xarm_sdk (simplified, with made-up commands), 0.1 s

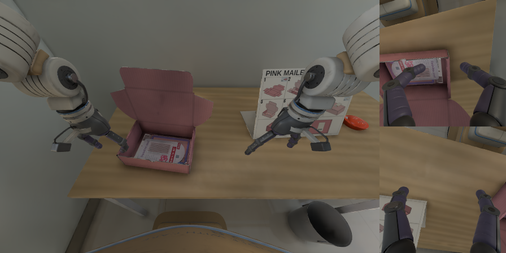R 321 -249 151, 0 0 -100, -18 98 0, 126, tips 0 -74 146, 0 73 147. L 319 252 149, 0 0 -100, 18 98 0, 63, tips 0 40 140, 0 -40 141. Base. Head 0 49. Camera 105 5 503, 65 0 -76, 0 -100 0
right.set_servo_cartesian([320.9, -249.5, 151.1, -179.8, -0.1, -169.7])
right.set_gripper_position(850)
right.move_thumb(0.0, -73.8, 146.4)
right.move_index(0.0, 73.0, 147.0)
left.set_servo_cartesian([319.5, 252.4, 148.7, -179.8, 0.1, 169.9])
left.set_gripper_position(427)
left.move_thumb(0.0, 40.0, 140.4)
left.move_index(0.0, -40.0, 141.0)
base.move(0.0, 0.0, 0.0)
head.move(0.1, 49.0)

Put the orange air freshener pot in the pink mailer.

right.set_servo_cartesian([320.9, -251.5, 150.3, -180.0, -0.1, -169.7])
right.move_thumb(0.0, -74.3, 146.6)
right.move_index(0.0, 72.3, 147.2)
left.set_servo_cartesian([319.6, 250.3, 149.6, -180.0, 0.1, 169.9])
left.set_gripper_position(425)
left.move_index(0.0, -40.0, 141.2)
base.move(-0.1, -46.6, 0.6)
